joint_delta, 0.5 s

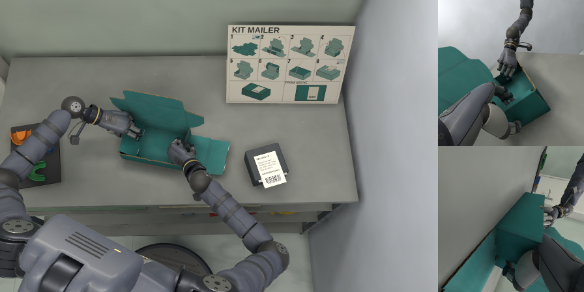R joints 30 27 -65 99 8 -28 -42, 548 12 34, 88 4 -47, -9 99 -8, 0, tips 21 35 106, 19 48 109, 7 45 63, -10 42 56, -22 42 50. L joints 32 43 -37 81 102 -67 -77, 514 200 42, 7 -27 -96, -9 96 -28, 38, tips 15 -20 125, 24 -73 125, 6 -72 125, -10 -41 61, -21 -39 60. Torso joints 775. Base. Camera 80 -228 1314, 35 9 -93, 26 -96 1

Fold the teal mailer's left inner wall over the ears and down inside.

R484494505480476525498500t499518488i505481482m500499500r500499500l501500500 L574494411528348461643485t500491499i500508499m500504499r500500503l500500498 T499
